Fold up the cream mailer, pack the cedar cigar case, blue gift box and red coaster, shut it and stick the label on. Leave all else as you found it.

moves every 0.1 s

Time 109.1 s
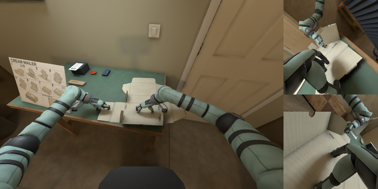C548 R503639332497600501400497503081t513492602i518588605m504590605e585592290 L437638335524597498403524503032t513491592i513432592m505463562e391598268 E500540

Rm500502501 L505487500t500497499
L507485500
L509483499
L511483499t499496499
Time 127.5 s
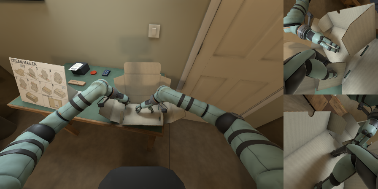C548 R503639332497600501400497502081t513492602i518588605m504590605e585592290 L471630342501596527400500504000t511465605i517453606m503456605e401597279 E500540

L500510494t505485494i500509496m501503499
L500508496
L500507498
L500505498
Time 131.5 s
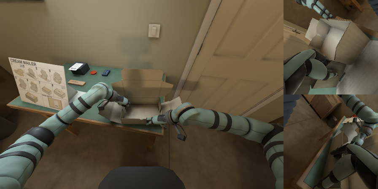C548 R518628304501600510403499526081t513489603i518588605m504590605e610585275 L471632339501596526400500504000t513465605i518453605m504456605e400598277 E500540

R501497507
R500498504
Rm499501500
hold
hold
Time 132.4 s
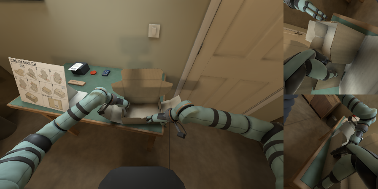C548 R518627306501599510403499526081t513489603i518588605m504589606e610585276 L470633339502590544400500504000t513465605i518454605m504456606e398603271 E500540

L500507496516500500500
L500506497513500500500
Rm499504499 L500506497512501500500
L500506497512501500500
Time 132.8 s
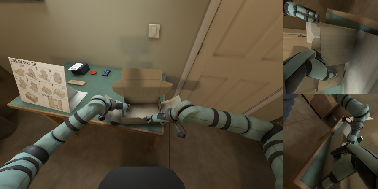C548 R518628306501600510403499526081t513489603i518588605m503589606e610585276 L470633338503578562400500504000t512465605i518454605m503456606e397609262 E500540

L499505498510500500500t505485495
Rm499504498 L500505498508500500500
L500505499505500500500
hold
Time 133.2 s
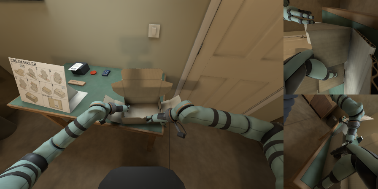C548 R518628306501600510403499526081t513489603i518588605m503590605e610585276 L471634338503570571400500504000t512465605i518454605m503455606e397612257 E500540

hold
Lt506483493i498511496m500504498
Rm499502500 Lt506479491i498513494m500505497
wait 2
R503494496500497501500t500505501i500494500m500493500
R506487492499493502500t500511501i500489500m500487500
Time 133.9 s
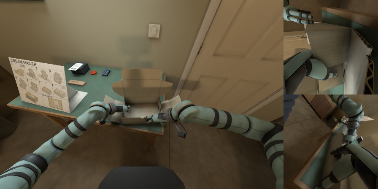C548 R518627305501599510403498524081t513491604i518586605m503590605e611584276 L471634338503570572400500504000t511465605i516454605m503455605e398612257 E500540

R507473496496490504500t500512501i500488500m500487500
R509462503494489506500t500511500i500495500m500489500
R518464511495490508500t500505500i500496500m500495500
R529472517496492509500t500501500i500498500m500499500e517483484
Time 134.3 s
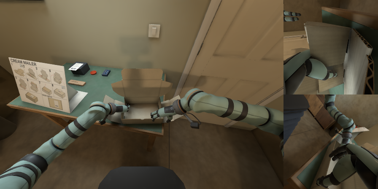C548 R523613306491600504401491509059t513504604i518575605m503575605e616572275 L471634338503570572400500504000t511465605i516454605m503455605e398612257 E500540

R539481520497495509500t500506500i500493500m500498500e517491478
R544487522499497509500t500502500i500499500e515495477
R546490523500497508500t500505500i500497500
R547491524500497508500t500499500i500502500
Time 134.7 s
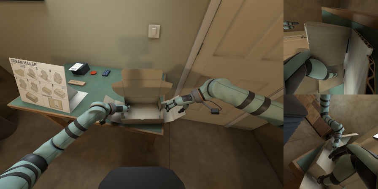C548 R541607316478598501403478503053t513507605i518571605m503573605e623569265 L470634338503570572400500504000t511465605i516454605m503455605e397612257 E500540

R547491524500497509500
R546493523500497509500
R545501524500498507500
R543509524500499506500e492519507
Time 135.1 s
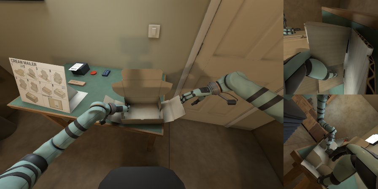C548 R561605327465594500406465499054t513506605i518573605m503573605e624571263 L470634338503570572400500504000t511465605i516454605m503455605e397612257 E500540

R540516523500500506500e486530511
R535522521500500505500e481532514
R520529513e481531511
R503534505500501500500e484527506
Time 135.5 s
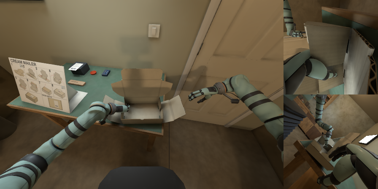C548 R575614335457590500410457498054t513506605i518573605m503573605e617584267 L470634338503570571400500504000t511465605i516454605m503455605e397612257 E500540

R489532501
R480525500500500499500
R473514499
R469503499
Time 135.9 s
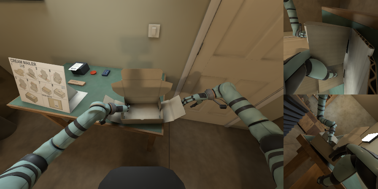C548 R568625336458591499409458499054t513506605i518573605m503573605e612591268 L470634338503570571400500504000t511465605i516454605m503455605e397612257 E500540

R468492499
R469483499
R470481499
R470482499
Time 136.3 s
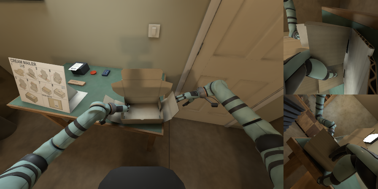C548 R554620336458591500409458499054t513506605i518573605m503573605e610592269 L470634338503570571400500504000t511465605i516454605m503455605e397612257 E500540

R468484499
R467487499
R467491499m500501501
R467494499500500501500
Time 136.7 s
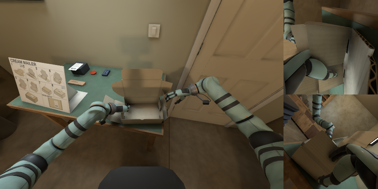C548 R540615335458591499409458499054t513506605i518573605m503572605e607593273 L470634338503570571400500504000t511465605i516454605m503455605e397612257 E500540

R471498499500500503500
R476502499500500504500m500501500
R480507500
R482512500
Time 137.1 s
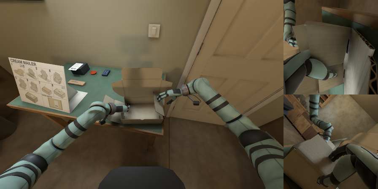C548 R529616335455589499411455499053t513506605i518572605m503571605e602597275 L470634338503570572400500504000t511465605i516454605m503455605e397612257 E500540

R485515500i500502500
R488517499i500501500m500503500
R492516499
R495513499
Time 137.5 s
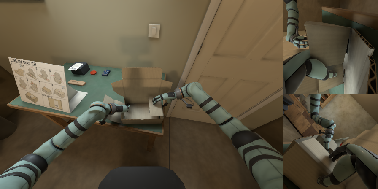C548 R524623335454589499411454499055t513506605i518573605m503573605e598600275 L471634338503570572400500504000t511465605i516454605m503455605e397612257 E500540

R498508499
Ri500499500
hold
Rm500499501
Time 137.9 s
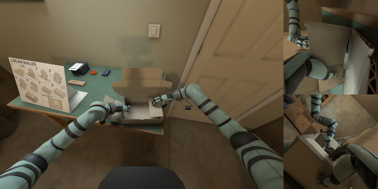C548 R523625335454589499411454499055t513506605i518573605m503574605e597602274 L471634338503570572400500504000t511465605i516454605m503455605e397612257 E500540

R499499500501500499500t500503500m500500501
R499501501503500494500t500505500
R498503501506501489500
R496505500508501486500t500506500i500494500m500497499
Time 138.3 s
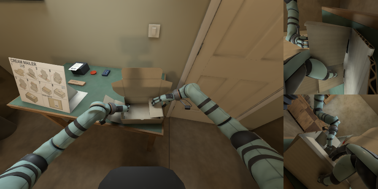C548 R523626335462592504407462497053t513509605i518573605m503574606e598600275 L470634338503570572400500504000t511465605i516454605m503455605e397612257 E500540

R496505500509501484500
R497505500510502485500t499506499i500494500m500496499
R498506500509502487500t499507499i500496500m500497500 Lt507479491i501513495
R499506499508502488500i500496500m500497500
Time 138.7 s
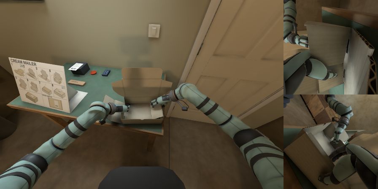C548 R523629336483597518401484496045t513511604i518567605m504570605e599598277 L470634338503570572400500504000t511465605i516454605m503455605e397612257 E500540

R499505499509503488500t499507500i500496500m500497500
R499505499509503489500t500508500i500495500m500497500
R500504499508502490500t501509500i500495500m500496500
R501503499507501493500t501511499i500494500m500496500
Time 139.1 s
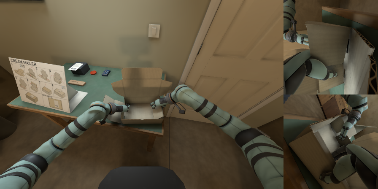C548 R523631336501595531400501499037t512515604i518563605m504567605e600597277 L470634338503570572400500504000t512465605i518454605m503455605e397612257 E500540

R501502499506501496500t501512498i500494499m500496499
R501502499505501497500t501513498i499493499m500495500
R502502499505501498500t502514497i499492498m500495499
R502501499504500501500t502514497i499492498
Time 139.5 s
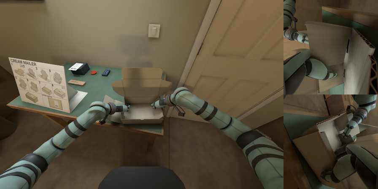C548 R525631336506592540400506501028t512520604i517559605m504561604e600598275 L470634338503570572400500504000t512465605i518454605m503455605e397612257 E500540

R502500500503499504500t503514497i500491498m500496499
R503500500502497505500t503514497i500490498
R503500499502497506500t503515496i500489498m500497500
R503499499501497506500t503514496i499487497m500497500
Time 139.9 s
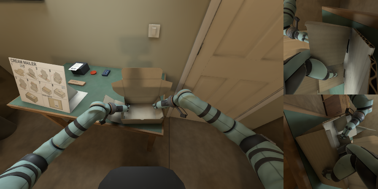C548 R526631336498590543400499498021t512524603i518558605m504557604e603599271 L471634338503570572400500504000t512465605i518454605m503455605e397612257 E500540

R503499499501497506500t503515496i499486497m500497500
R503499499501497506500t503516495i499485495m500496499
R503499499500497506500t503517495i500484495m500495499
R503499500500497506500t504517494i500482494m500494498 Lt508479491
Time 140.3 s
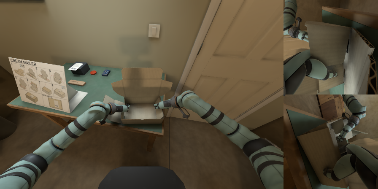C548 R527631336488589544401490493016t512528603i517557605m504556604e604600268 L471634338503570572400500504000t512465605i518454605m503455605e397612257 E500540

R503499499500498506500t504517494i500482494m500493498
R503498499500498506500t504518493i499480493
R503498500500498504500t504518493m500492497
R502498500500499502500t503519493i499479492m500491497
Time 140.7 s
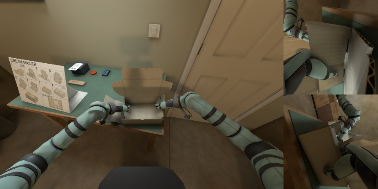C548 R528631336480588543402483490013t513530602i517556605m503555604e605601266 L471634338503570572400500504000t512465605i518454605m503455606e398612257 E500540

Rt503520492i500478491m500491496
R501498500500500501500
Rt504521491i500478491m501490496
Rt504522490i498477490
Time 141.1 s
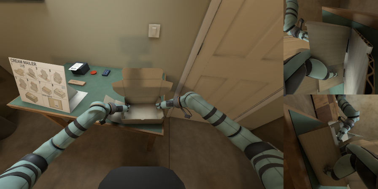C548 R528631336479588543402482490012t513530603i520555605m503554604e605601266 L471634338503570572400500504000t512465605i518454605m503455606e398612257 E500540

hold
hold
R501501498t502520491i494480491m500492496
R501503498499499501500t502518493i494482493m500493497
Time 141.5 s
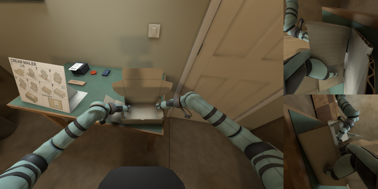C548 R528631336479588543402482490011t514530603i520554605m504553604e605602266 L471634338503570572400500504000t512465605i518454605m503455606e398612257 E500540

R502504499498498502500t502515495i496483493m500493497
R502505500t503513496m500493497
R502507501499499501500t504511496i501483494
R503508501499499501500t504511497
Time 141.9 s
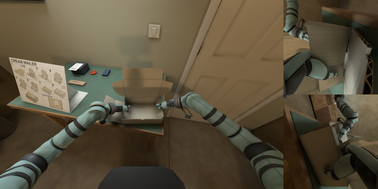C548 R528632336476588542403479488011t512531602i517555605m503554604e605602266 L471634339503570572400500504000t512465605i518454605m503455606e398612258 E500540

R503508500499499501500t504510497i500484494m501493497
R502507500t502512496i499486496m500496499
Ri499487496
hold
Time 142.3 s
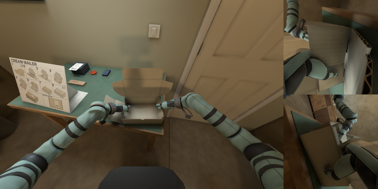C548 R528632336474587541403477488012t511531602i517556606m503555604e605602266 L471634339503570572400500504000t512465605i518454605m503455606e398612258 E500540

Rt503511496i500486495
hold
R501508500499500499500
R501510500
R501510500
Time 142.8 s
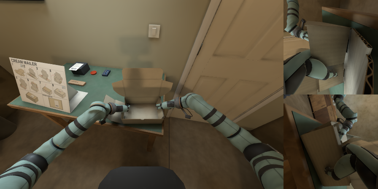C548 R528633336474587541403477488011t511533601i517556605m503556604e605603266 L471634339503570572400500504000t512465605i518454605m503455606e398612258 E500540

R501510500
R501510500499500498500
R501511500
hold
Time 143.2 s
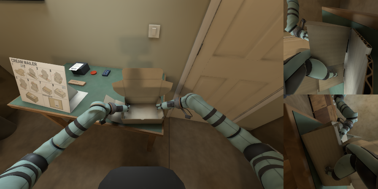C548 R529633336475588541403478488011t510533601i517556605m503556604e605603266 L471634339503570572400500504000t512465605i518454605m503455606e398612258 E500540

R501511500498500498500
R502511501498500497500
R502511501499501496500
R503510500500501495500
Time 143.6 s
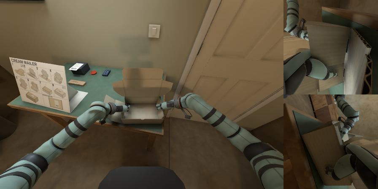C548 R529634336478588541403480489011t510533601i517557605m503556605e605602266 L471634339503570572400500504000t512465605i518454605m503455606e398612258 E500540

R504510500499501495500
R504510501499502495500
R505511501499502495500
R505511500499501496500
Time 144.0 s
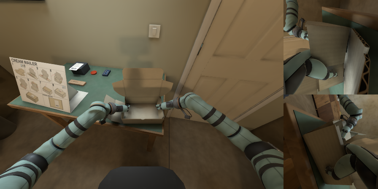C548 R529634336483589541401485492010t510534601i517557605m503557605e606601267 L471634339503570572400501504000t512465605i518454605m503455606e398612258 E500540

R505510501499501496500
hold
hold
R503500500500501498500t504506499i500486497m501494499
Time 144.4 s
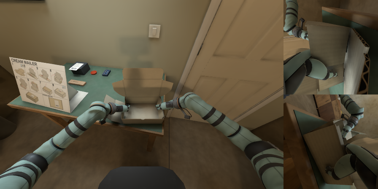C548 R530634336485590541401487492011t510534601i517557605m503557605e606601267 L471634339503570572400501504000t512465605i518454605m503455606e398612258 E500540

R504500500500501495500t503504500i500488497m501495499
R504501500500502494500t503503500i500489498 L501503500
R503500500500502495500t502502500i500490498m500496499
R501499500500502495500t502502499i500492498m500497499
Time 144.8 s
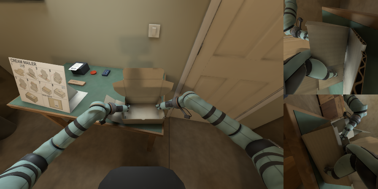C548 R529633335491590542400493495012t512532603i518556606m503556605e606599268 L471634338503570572400500504000t512464605i518454605m503455606e398612257 E500540

R501499501500502495500t501503499m500498500
R501498501500502496500i500493498
R501497501500502496500t500503499
R501497500500502496500m500499499
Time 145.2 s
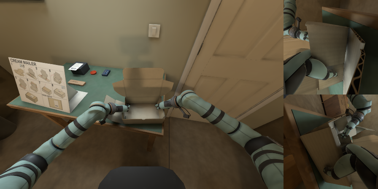C548 R529633336498591542400499498013t512531603i518556606m503556606e605598270 L471634338503570572400500504000t512464605i518454605m503455606e398612257 E500540

R501497500500501496500i499494499
R501497500
hold
hold
R501498500t500506498i500492498m500498500
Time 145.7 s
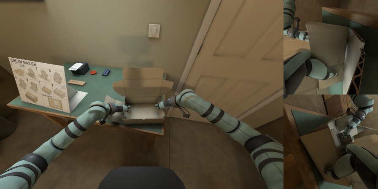C548 R529632336501591542400502498014t512531603i518557606m503557605e605597271 L471634338503570572400500504000t512465605i518454605m503455606e398612257 E500540

R502497500t502515493i500485495m500494498
R503497500501501501500t503524487i499479492m501491497
R503497500501500502500t503523488i499479492m501491497
R502497500500498504500t503522489i499480492m500491497
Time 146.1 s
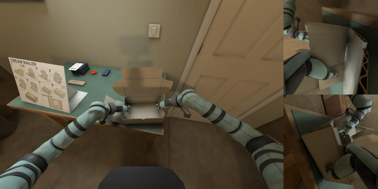C548 R530631336498591542400499498006t511536601i518554605m504554605e606597270 L471634338503570572400500504000t512465605i518454605m503455606e397612257 E500540

R502498500500497506500m500491497
R502498500500497506500
R502499499500497506500
R502499499500497507500
